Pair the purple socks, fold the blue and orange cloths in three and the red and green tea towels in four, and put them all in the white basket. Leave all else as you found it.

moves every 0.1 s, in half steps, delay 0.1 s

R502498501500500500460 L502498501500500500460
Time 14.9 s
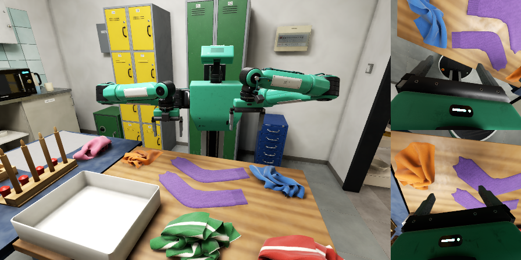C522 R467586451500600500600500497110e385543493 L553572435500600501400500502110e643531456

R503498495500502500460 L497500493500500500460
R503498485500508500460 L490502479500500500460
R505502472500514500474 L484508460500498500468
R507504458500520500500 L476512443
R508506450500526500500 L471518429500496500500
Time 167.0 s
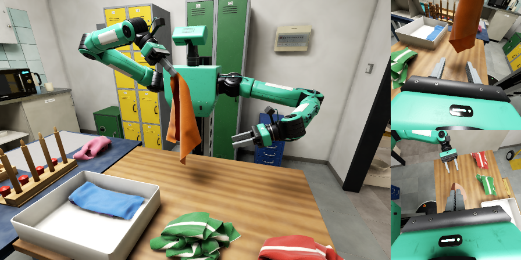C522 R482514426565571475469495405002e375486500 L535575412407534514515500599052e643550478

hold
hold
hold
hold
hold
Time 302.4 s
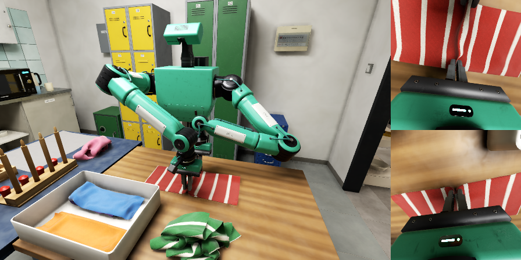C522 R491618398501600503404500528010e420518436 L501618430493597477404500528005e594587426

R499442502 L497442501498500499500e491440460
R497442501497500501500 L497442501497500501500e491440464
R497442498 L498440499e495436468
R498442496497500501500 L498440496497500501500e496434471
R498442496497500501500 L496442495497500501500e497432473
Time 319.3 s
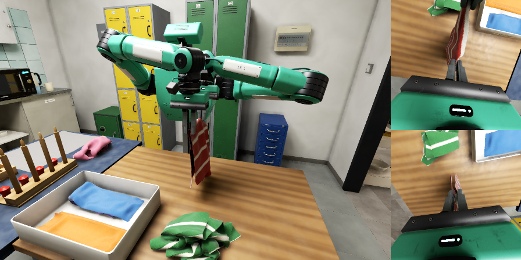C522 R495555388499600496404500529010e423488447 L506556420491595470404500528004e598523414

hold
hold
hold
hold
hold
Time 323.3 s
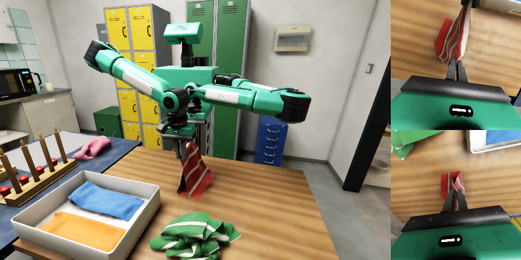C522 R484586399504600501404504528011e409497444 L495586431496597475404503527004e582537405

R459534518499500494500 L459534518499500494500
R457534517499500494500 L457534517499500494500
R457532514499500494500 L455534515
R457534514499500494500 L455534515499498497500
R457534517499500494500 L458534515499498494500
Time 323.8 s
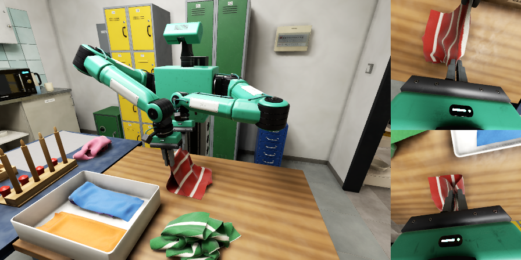C522 R473596403509600500405509528011e397501446 L484596435501597474404508526004e564542401

R457534517499500494500 L458534515499498494500e440514495
R458534515499500494500 L457536517499498494500e433498498
R459536513499500494500 L458534515498500496500e434488501
R460536516498500496500 L459534513498500496500e440498502
R458536515498500496500 L459536513498498496500e441510505
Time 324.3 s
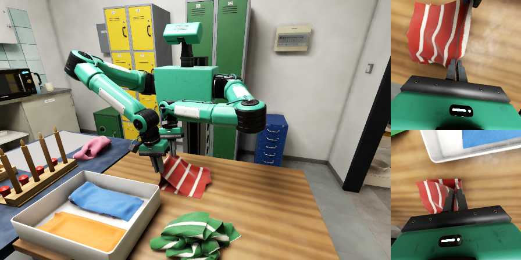C522 R462606406514599500405514528011e386506449 L473606438506596473404513525004e546544400

R459534513499500494500 L461536514499498494500e444520507
R459536513499500494500 L461536514499500494500
R461536514497500493500 L459534513498500496500
R465530512 L465530512498500496500
R469524510498502496500 L470524511498498496500
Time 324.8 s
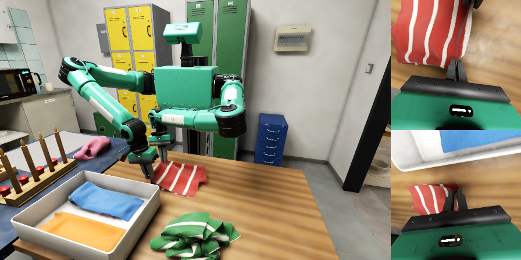C522 R451615410519598498406519528011e375512453 L462616441511595472405518524004e531549402

R480518508 L480518508
R487512505 L487512505
R493506503 L495506504500500500500
hold
hold
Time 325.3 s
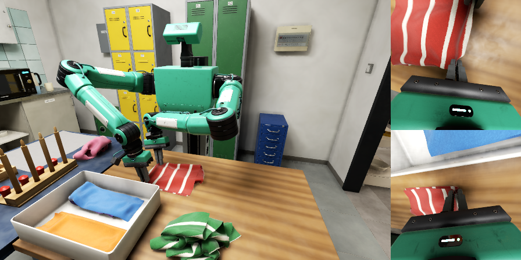C522 R446619411521598497406520529011e371515456 L457619443513595471405520522004e524552404

hold
hold
hold
R504498501
L503498499
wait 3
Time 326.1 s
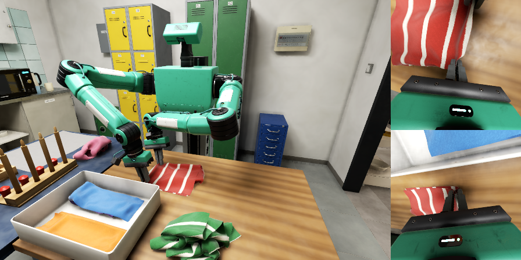C522 R447619411521598497406520529011e371515455 L457619442513595471405520522004e524552404

R499496502500500500520 L498496503500500500526
R495492504 L495494504
R492488504 L494490505
R492488504 L492488504
R495492504 L495492504
hold
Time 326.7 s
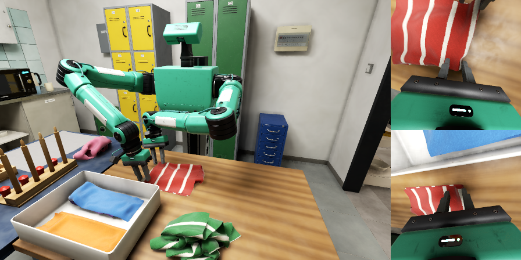C522 R445618411521598498406521529031e369514457 L456618443513595472405520522030e523551404

hold
hold
R499484502499498502516 L501484503499500502504
R499470502498498503500 L501468503501502503500
R496454502498498506500e503466509 L502452504501502506500
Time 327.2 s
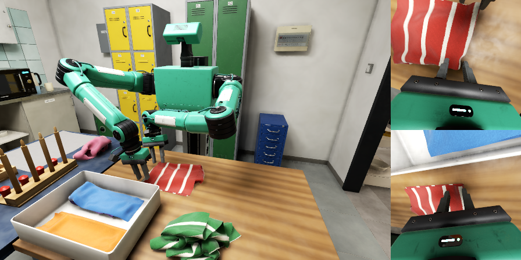C522 R445616411520598497406520528041e369513457 L455616443512595471405519523034e522551404

R494442505497496508500e504458512 L505444503503502507500e516468491
R491432506497490508500e496458519 L509446501503504507500
R487430508493484507500 L514454497504506508500
R483438510491476503500 L533470491507510507500
R482446512488472499500 L554480481507512505500
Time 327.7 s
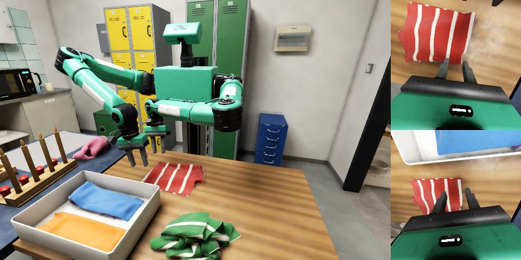C522 R441598413515599493402516515047e366501464 L459603442504597475405512528034e531543401

R483456515488472499500 L567488476507512505500
R484462513488474499500 L573490472507510505500
R484468513489474498500 L574492471505510503500
R485472514489474498500 L575494469505510503500
R488474514489474498500 L572496469505510503500
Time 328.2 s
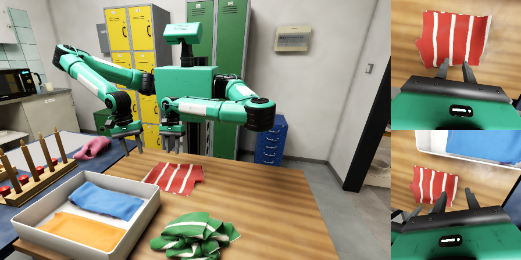C522 R437589415519598488402518492047e359499472 L476600436498598479408507538034e553542400

R493474514489474498500 L572496469506510502500e614488518
R496474512485474497500e481498528 L566498468506510502500
R501474513481472499500e483496525 L560498469506510502500
R504474512478470500500e480500525 L556500468506510502500
R505478513480470498500e480508525 L555502470506508502500
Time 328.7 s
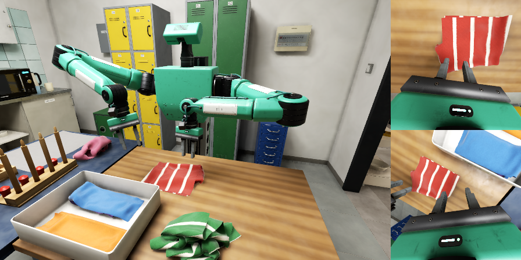C522 R436583419524595480408516465047e353499481 L493600427494599485412502547034e582540406

R505478511478472497500 L550502469506508502500
R506480512477472499500 L546504471504508501500
R509480511478472500500 L545506470504508501500
R512482511480472498500 L543508469506508502500
R515484510478472497500 L542510468507508500500
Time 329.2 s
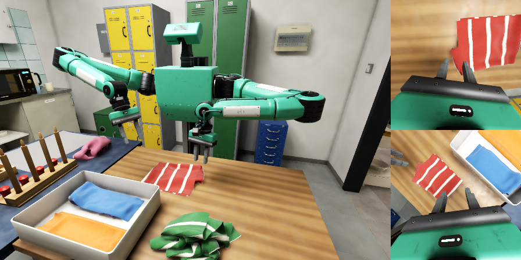C522 R437578421532589469421508439047e347501488 L506601418492599491415498553034e602540415

R515486513480472498500 L538510470506508499500
R515490510481476499500 L530508474504508501500
R514492507484480499500 L524508480503506502500
R513494506488484499500 L519506484502504501500
R510496507491488499500 L512504489
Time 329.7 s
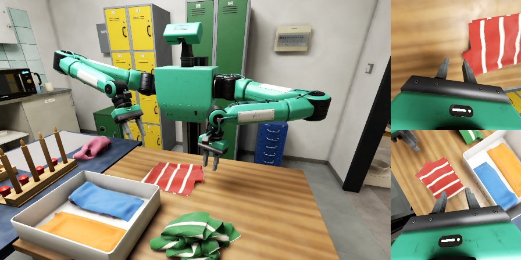C522 R441575423541583463436497423047e343505492 L514604411490599496419494559034e612541422

L505502496501502498500
L500500500
L499500502500500500500
hold
L501498503
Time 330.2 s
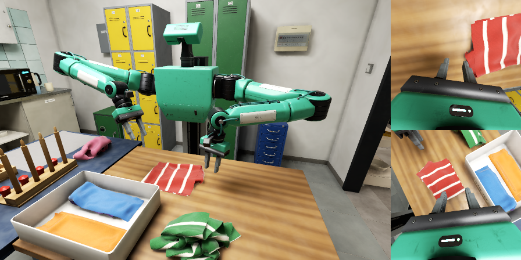C522 R442575424543582462439495421047e343506493 L515605410490599497420494559034e613542423

hold
hold
L498498503
hold
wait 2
R506502499504504501488 L504496501500502500500
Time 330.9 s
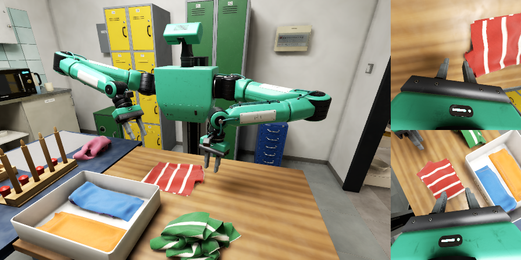C522 R442575424543582462439495421047e343506493 L515605410490599497420494559034e613542423

R513504495509510501500e519484472 L507492500501504498500
R522508489513516502500e532478457 L514490497499504497500
R529512486518520502500e539480447 L517488497499506497500
R537516482520524502500e549482436 L521486495501508496500
R542520481523526501500e555484431 L525484493501510496500
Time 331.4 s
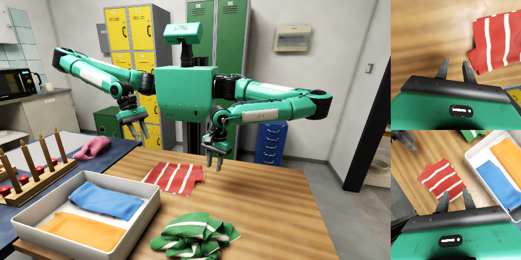C522 R447577421537587467430503429035e349502485 L518603409492600498422495563034e614541424

R544524479525526503500e562488428 L526484491501510496500
R545528480525526503500 L526484491501510496500
R547530481525528503500 L527484489501508496500
R547532481523528501500 L528484488501508496500
R550532481523528501500 L529484486501510496500
